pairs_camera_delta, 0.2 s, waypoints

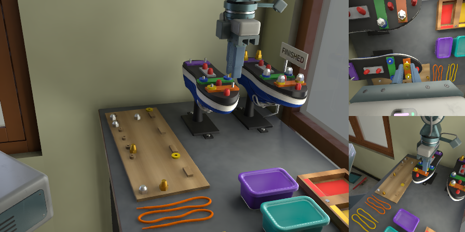R 135 -104 795, -2 89 45, 26 44 -86, 19. Base. Camera 1229, 3 -90 -44

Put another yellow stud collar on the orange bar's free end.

position x=+0 y=+5 z=+3 rotation rx=-0.1 ry=+0.1 rz=+0.1 grip=-18 | base forward=+0 left=+0 turn_left=+0.0
